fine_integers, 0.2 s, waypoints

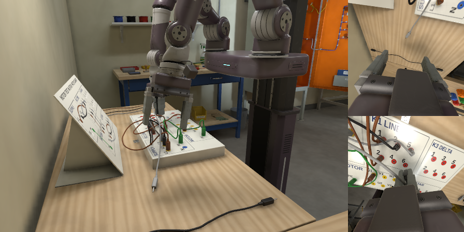R 401 -43 922, -1 0 -100, 51 -86 0, 12. L 480 322 1006, 24 16 -96, -97 4 -23, 94. Base. Camera 635 876 1210, -29 -90 -31, -95 32 -3
40079,-4273,92193,30281,8263,-102,1175,48024,32234,100574,-19994,20352,-707,9355,0,0,0

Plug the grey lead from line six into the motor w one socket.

40176,-4206,92060,30281,8267,-127,0,50060,34728,97866,-21020,21517,233,9355,9,-6,-1
